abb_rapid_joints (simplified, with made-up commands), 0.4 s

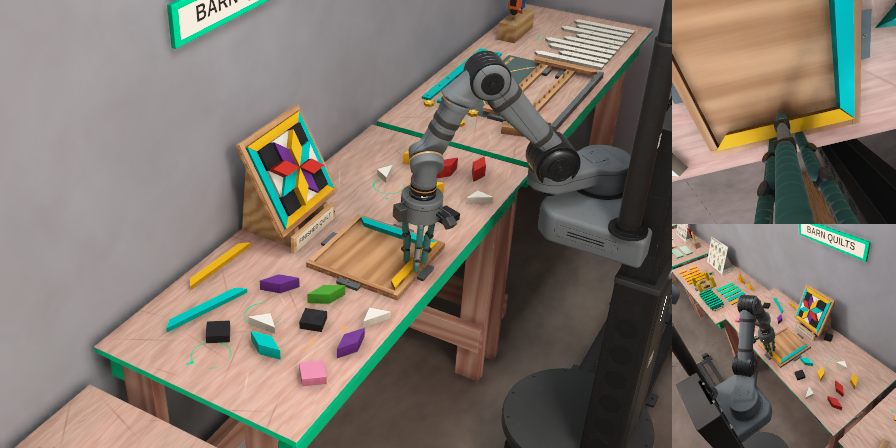R joints -55 14 32 124 -10 26 7, 399 326 32, 4 0 -100, 50 -87 2, 35. Torso joints 763. Base. Camera -409 2010 1377, 44 -71 -55, -85 -53 0
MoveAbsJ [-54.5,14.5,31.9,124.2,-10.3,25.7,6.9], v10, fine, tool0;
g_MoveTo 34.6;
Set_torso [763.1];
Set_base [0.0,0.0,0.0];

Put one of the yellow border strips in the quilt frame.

MoveAbsJ [-54.3,14.2,32.1,123.7,-10.3,26.7,6.4], v10, fine, tool0;
g_MoveTo 49.6;
